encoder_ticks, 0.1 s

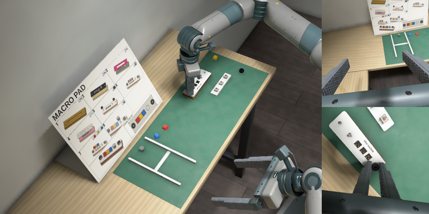R joints 88 66 -85 104 -90 93 -149, 563 -436 36, 0 0 -100, -12 99 0, 19. L joints 89 50 -45 139 -102 88 48, 534 153 320, 69 -43 -58, -57 -82 -7, 128. Torso joints 566. Base. Camera 721 806 1423, -2 -64 -76, -100 8 -4
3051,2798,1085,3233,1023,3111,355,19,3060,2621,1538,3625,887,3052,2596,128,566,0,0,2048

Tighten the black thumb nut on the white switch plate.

3058,2799,1076,3232,1028,3108,688,13,3061,2620,1538,3625,888,3052,2596,128,565,0,0,2048
